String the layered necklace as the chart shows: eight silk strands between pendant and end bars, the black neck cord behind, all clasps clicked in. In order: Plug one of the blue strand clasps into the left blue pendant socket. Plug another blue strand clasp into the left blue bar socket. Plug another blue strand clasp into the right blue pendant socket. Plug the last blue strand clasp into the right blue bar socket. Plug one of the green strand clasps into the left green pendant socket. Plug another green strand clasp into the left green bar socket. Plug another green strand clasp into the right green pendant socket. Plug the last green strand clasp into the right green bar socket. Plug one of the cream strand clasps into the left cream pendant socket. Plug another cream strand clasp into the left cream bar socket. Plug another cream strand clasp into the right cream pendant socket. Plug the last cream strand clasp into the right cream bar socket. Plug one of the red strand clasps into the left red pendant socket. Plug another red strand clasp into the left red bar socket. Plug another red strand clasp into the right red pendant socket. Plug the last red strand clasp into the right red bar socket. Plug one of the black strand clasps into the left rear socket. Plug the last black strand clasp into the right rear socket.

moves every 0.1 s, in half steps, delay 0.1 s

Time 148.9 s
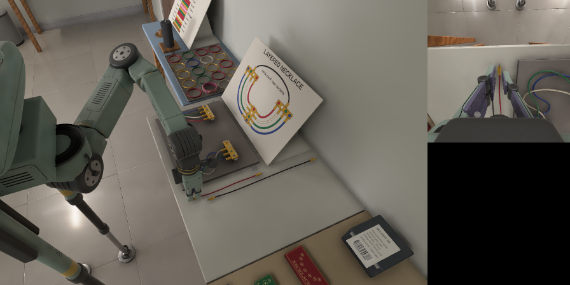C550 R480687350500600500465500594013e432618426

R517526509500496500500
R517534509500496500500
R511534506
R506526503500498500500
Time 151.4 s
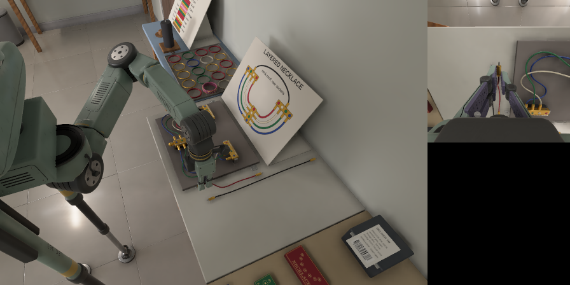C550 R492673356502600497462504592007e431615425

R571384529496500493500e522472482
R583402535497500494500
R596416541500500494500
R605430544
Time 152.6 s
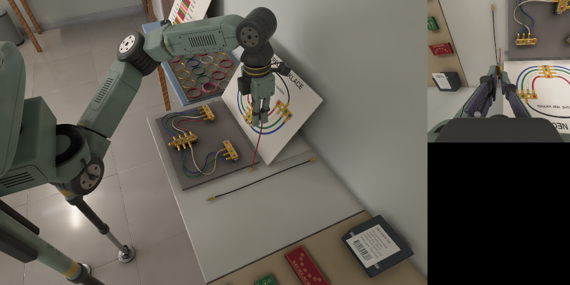C550 R527627379513599494473509596007e442602416

R459488599509540497500
R454498612510546499500
R449502617513550499500
R449506615513550499500e438514525
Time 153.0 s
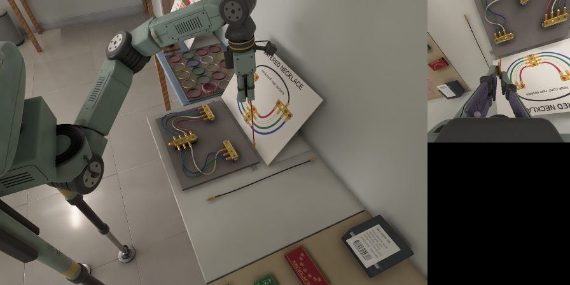C550 R519624400514599496502503600007e431607422

R449516609511552500500e434510521
R447538589510552502500e436522522
R441560569510554502500e427524522
R430572539508552503500e415526520
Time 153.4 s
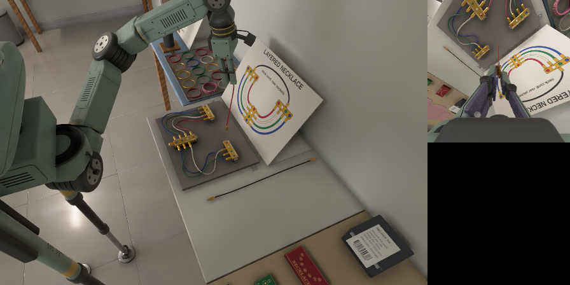C550 R508629421514599499539496592007e417611427

R418562509504548504500e405512510
R404548478503542506500e402512504
R399532458503536506500e407510497
R403524444501534504500e408498488
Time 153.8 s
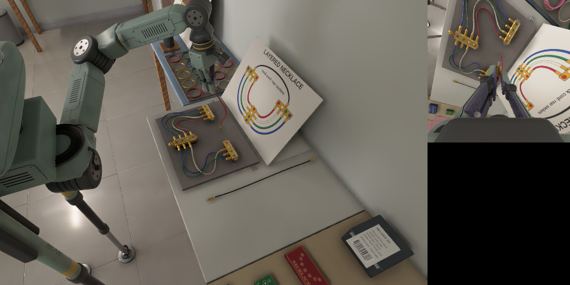C550 R490641421511599499567493574007e396614428

R418522437498530507500e428494485
R457522425498528507500e472496494
R499520418500526506500
R538522415500526506500
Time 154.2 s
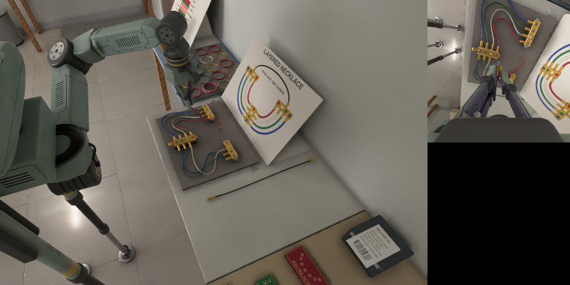C550 R477646408508600498581494558007e389613427

R555528412501528504500
R560546413501522504500
R559566417501516504500
R553578425503512506500
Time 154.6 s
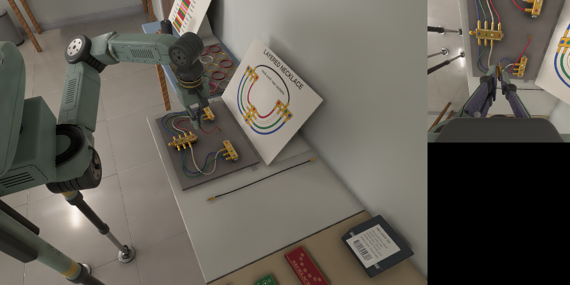C550 R487654390503600499590498544007e408612428

R543582438501510507500
R518574461497506514500
R496562490491502522500
R477556528485500534500
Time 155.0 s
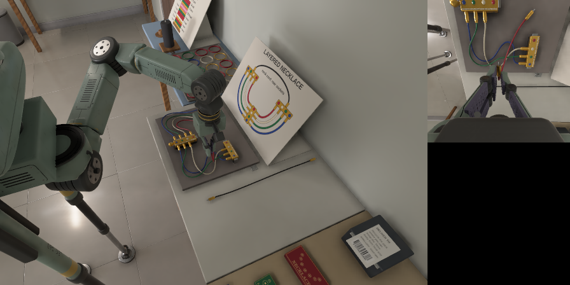C550 R494670379494600498592506538007e421616428

R467560550482498539500
R466560563480498543500e513538507
R471554563485500539500e516508499
R477542557491502525500e506494497
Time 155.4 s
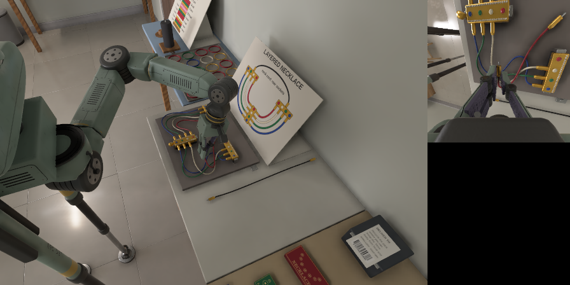C550 R487682389467593485586536536007e424622430

R482530550e490498501
R483518541501500501500e480506505
R486512532
R492506518
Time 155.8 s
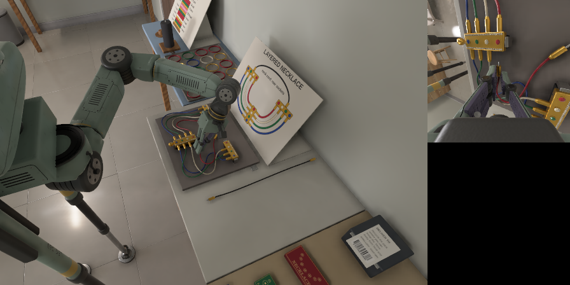C550 R484688399460590483583544534007e421623430

hold
hold
R500500500
hold
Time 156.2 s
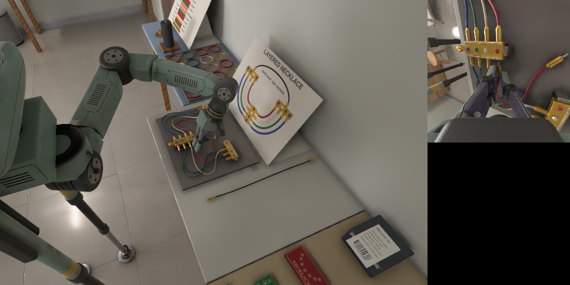C550 R483688401460590483583544534007e420623430

hold
hold
hold
hold
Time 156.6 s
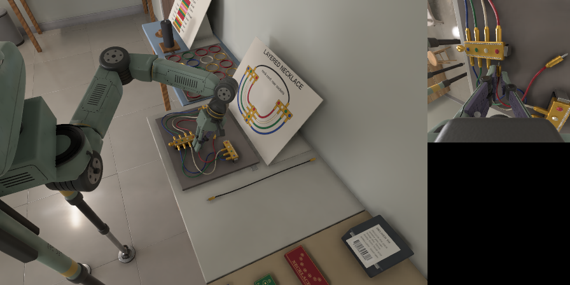C550 R483688401460590483583544534007e420623430

hold
hold
R500500503
R497500506
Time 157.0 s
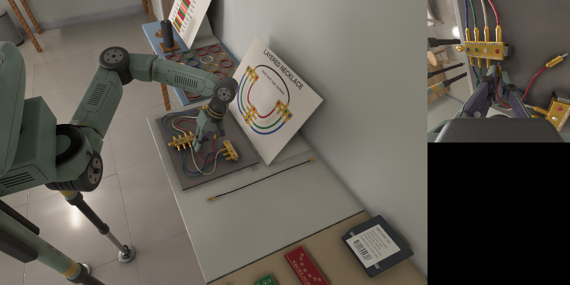C550 R483688401460590483583544534007e420623430

R497500508
R495500510
R495500513
R495500513
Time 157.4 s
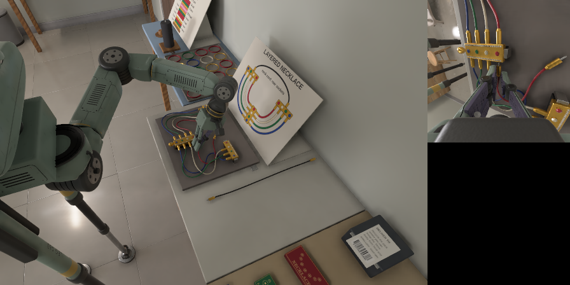C550 R483688402460590483583544534007e419623431

R494500514e493488498
R495500515e499482496
hold
R497500508
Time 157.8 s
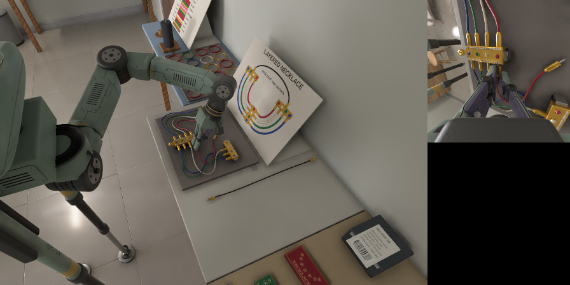C550 R482688403460590483583544534007e418621430

hold
hold
R498500504
R500500500501500501510
R500500500501502501506
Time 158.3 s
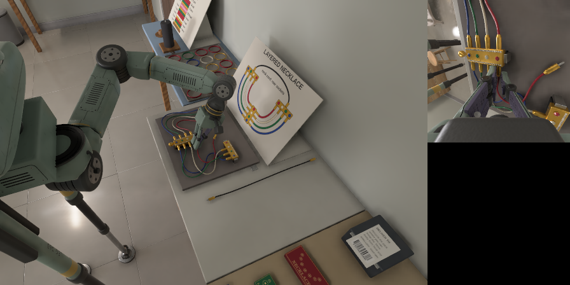C550 R482688404460590483583544535009e418621430

hold
hold
R501498501
R507486504
